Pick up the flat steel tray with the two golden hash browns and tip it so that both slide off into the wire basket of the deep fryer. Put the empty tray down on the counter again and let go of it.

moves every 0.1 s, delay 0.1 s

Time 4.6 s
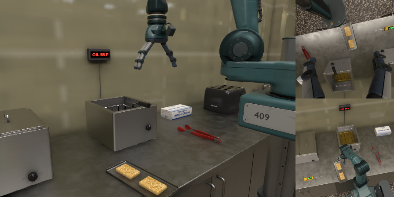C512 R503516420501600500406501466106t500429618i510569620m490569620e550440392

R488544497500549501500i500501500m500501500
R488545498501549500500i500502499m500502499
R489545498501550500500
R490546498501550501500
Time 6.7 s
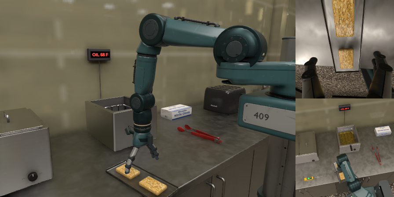C512 R493597419500600500570500571106t500430618i510569619m490569619e505485409

hold
R502498499
hold
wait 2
R498509503
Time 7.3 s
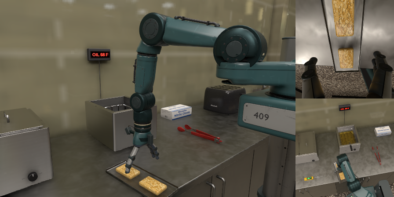C512 R493597419500600500570500572106t500430618i510569619m490569619e506484409

R495519505500499500500t500499500i500501500m500501500
R495525505t500504503i500497502m500497502
R496526504500499500500t500502501i500498501m500498501
R499523502t500508504i500493503m500493503
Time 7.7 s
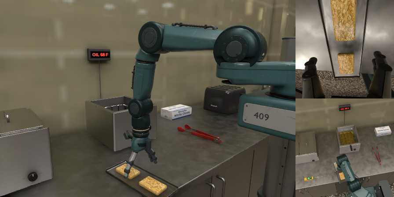C512 R491604420500600500569500572106t500430619i510569620m490569620e504492410

R500519500t500501500i500499500m500499500
R501515500t500505502i500496502m500496502
R501511499t500497499i500502499m500502499
R501505499t500506503i500495502m500495502
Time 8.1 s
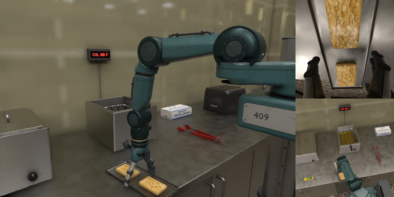C512 R491613421500600500569500572106t500436621i510565622m490565622e504502411

R501501499t500498499i500501500m500501500
Rt500498499
Rt500499500i500499501m500499501
Rt500501501
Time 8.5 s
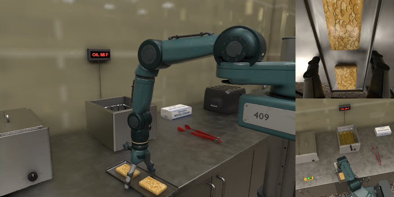C512 R491614421500600500569500572106t500434621i510565622m490565622e504502411

hold
Rt500502501i500498501m500498501
Rt500504501i500495501m500496501
Rt500512504i500492503m500492503
Rt500523506i500483505m500483505
Rt500525506i500482505m500481505
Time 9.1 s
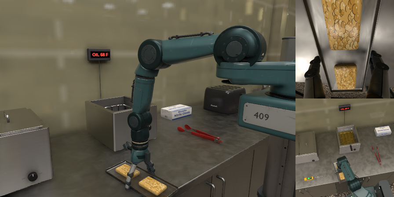C512 R491614421500600500569500572106t500439623i510562623m490562623e504502411

Rt500514504i500489503m500489503
Rt500512503i500490503m500491503
hold
Rt500513504
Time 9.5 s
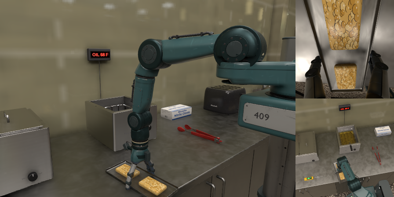C512 R491614421500600500569500572106t500440623i510561623m490561623e504502411

Rt500522505i500483505m500483505
Rt500529505i500478505m500478505
Rt500530505i500477505m500477505
Rt500531503i500475505m500475505
R501500500
R501499500
R501496500
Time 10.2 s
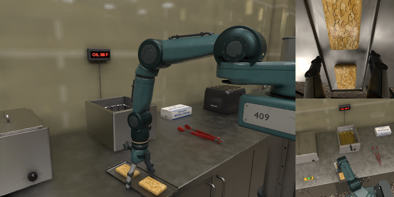C512 R491614421500600500569500572105t500441623i510560624m490560624e504502411

R501493499
R501489499
R501485499
R501486500
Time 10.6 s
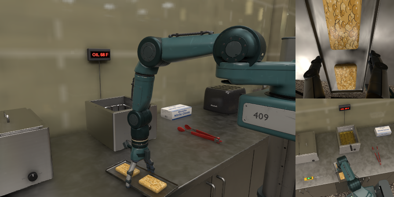C512 R491611421500600500569500572105t500441623i510560624m490560624e504498411

R501492500
hold
hold
R501487500
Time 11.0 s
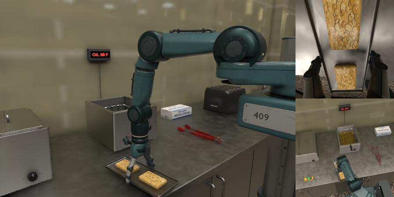C512 R491608421500600500569500573105t500441623i510560624m490560624e504496411

R501475499
R501465499500499500500
R501460499
R501456500500499501500e508462498
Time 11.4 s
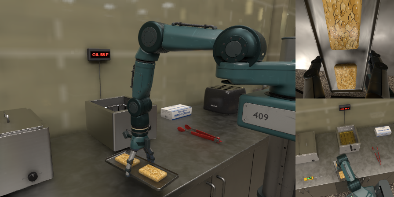C512 R491597421500600500568500573105t500441623i510560624m490560624e506484409

R501454500
R501450501501499501500
R501448499502499501500
R502446498502499502500
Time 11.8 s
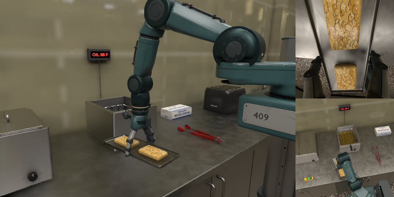C512 R490580421499600501568501574105t500441623i510560624m490560624e510470407

R502445499502499503500
R501445504504499504500
R501446510505499505500
R501451521506499507500
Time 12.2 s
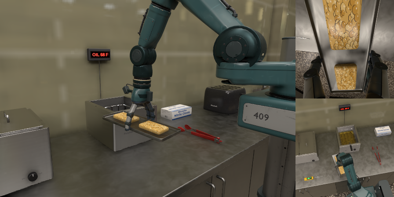C512 R491554422493600506566500575105t500441623i510560624m490560624e524450396

R502457532506499508500
R502464542507500509500
R502470547508500509500
R502475549508500509500
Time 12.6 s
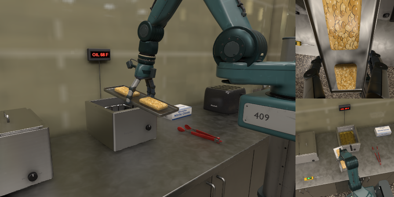C512 R491537437481597516566500575105t500441623i510560624m490560624e534445397

R502479550508500509500
R502481551508500510500
R502483551508500510500
R501484552508499510500
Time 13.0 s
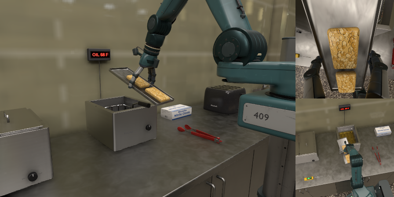C512 R492528459469591527565500576105t500441623i510560624m490560624e540446406

R499485552508500510500e511506532
R497486552509500511500
R495486552510500511500
R491486551510500512500
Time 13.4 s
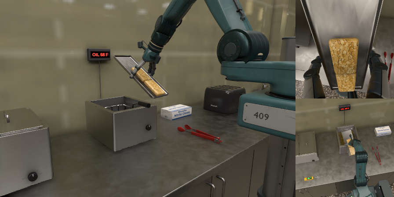C512 R491522483456582537565500576105t500441623i510560624m490560624e544450419

R487486548511500513500
R481488545512500515500
R475489542512500515500e494525527
R470492536512500515500e486529522
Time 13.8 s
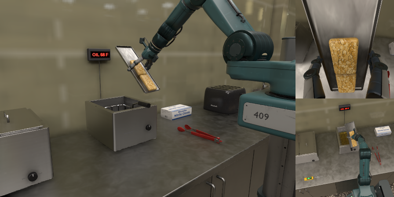C512 R485517504442565549565500576105t500441623i510560624m490560624e544458432

R465495530513500516500e481533519
R464500526513500516500
R467505523513500515500
R472513519512500515500
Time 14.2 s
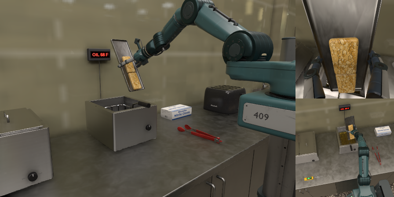C512 R472516519431542559565500576105t500441623i510560624m490560624e537473439

R477521516511500514500
R483524511511500513500
R489524505510500512500
R494517499508500510500
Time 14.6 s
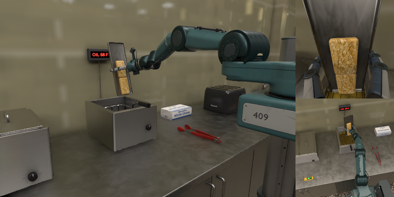C512 R463524526425518563565500576105t500441623i510560624m490560624e532497442

R498510496507500509500
R501505495506500508500
R503502494505500507500
R504499493505500506500
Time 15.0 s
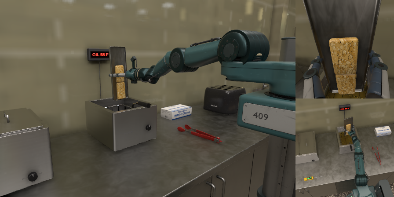C512 R462529527424503565565500576105t500441623i510560624m490560624e532510441

R504498493505500506500
R505498493505500506500e502508497
R506498493504500505500e501506497
R506498493504500505500e501506498
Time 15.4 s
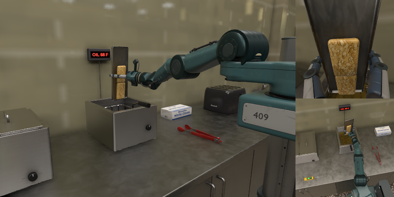C512 R464529525424492564565500576105t500441623i510560624m490560624e532513439

R505497493503500504500e501507496
R504498495502501502500e500505497
hold
hold
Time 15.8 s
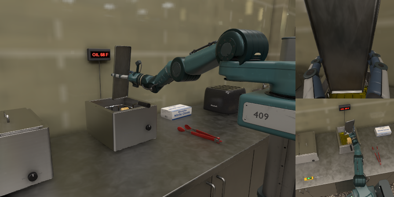C512 R466528523425486564565500576105t500441623i510560624m490560624e532515438

hold
hold
hold
R500498496
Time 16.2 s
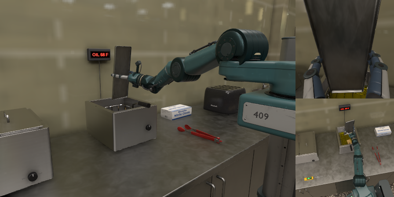C512 R466528524425486565565500576105t500441623i510560624m490560624e532515438

hold
R500498496
hold
hold
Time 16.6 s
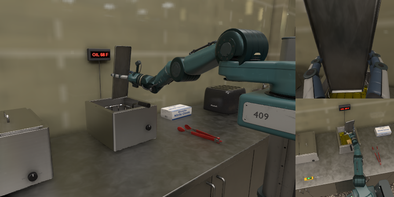C512 R465528523425486565565500576105t500441623i510560624m490560624e532515438

hold
hold
hold
hold
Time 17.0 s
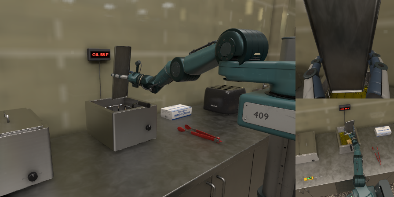C512 R465528523425486565565500576105t500441623i510560624m490560624e532515438

hold
hold
hold
hold
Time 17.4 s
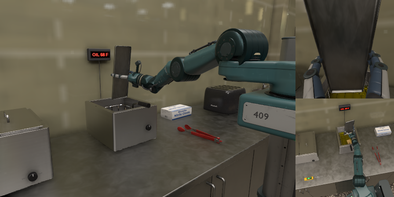C512 R465528523425486565565500576105t500441623i510560624m490560624e532515438

hold
hold
hold
hold
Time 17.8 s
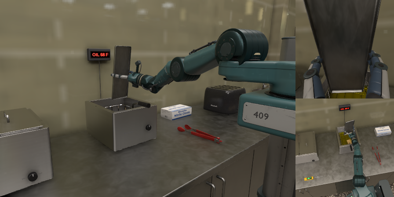C512 R465528523425486565565500576105t500441623i510560624m490560624e532515438

hold
hold
hold
hold
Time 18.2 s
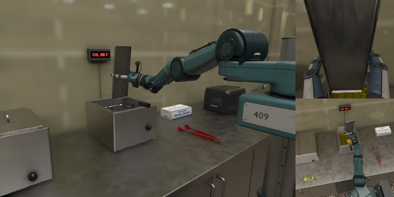C512 R465528523425486565565500576105t500441623i510560624m490560624e532515438

hold
hold
hold
hold
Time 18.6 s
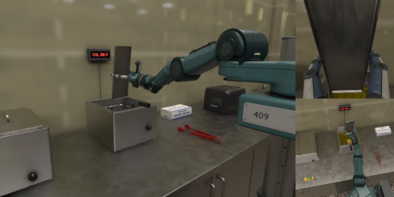C512 R465528523425486565565500576105t500441623i510560624m490560624e532515438

hold
hold
hold
R498488499498499497500
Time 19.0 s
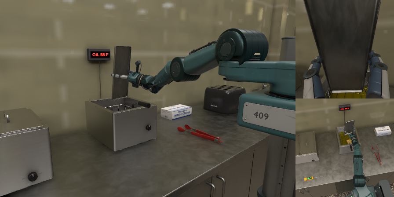C512 R465528523425486565565500576105t500441623i510560624m490560624e532515438

R496477501495499494500
R496469501492500490500
R498469499490500487500
R502475496488500485500
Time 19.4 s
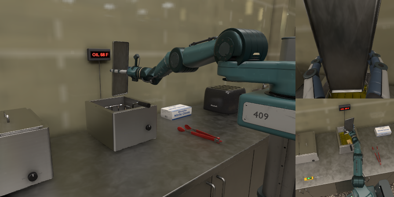C512 R464519524424500564564500576105t500441623i510560624m490560624e530498437

R507485494488500485500
R513492489488500485500
R518496484487500484500
R524498479487500484500
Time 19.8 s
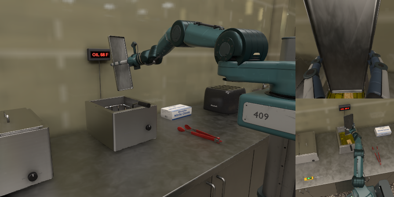C512 R467514521427528562565500576105t500441623i510560624m490560624e533477436

R529500475488500484500
R533502470488500484500
R534504467487500485500
R531507461487500485500
